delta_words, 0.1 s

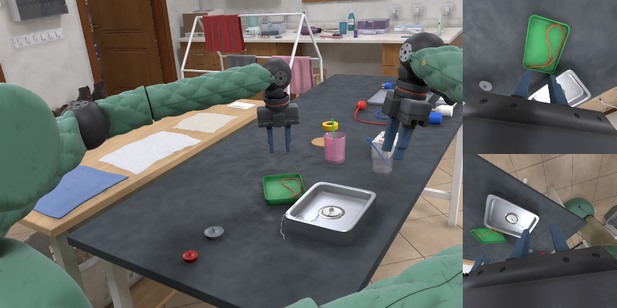R 313 403 901, -26 97 -3, 15 0 -99, 40. L 89 485 1173, 0 100 0, 100 0 0, 35. Camera 646, -4 39 92, 99 10 0

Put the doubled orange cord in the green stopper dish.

done
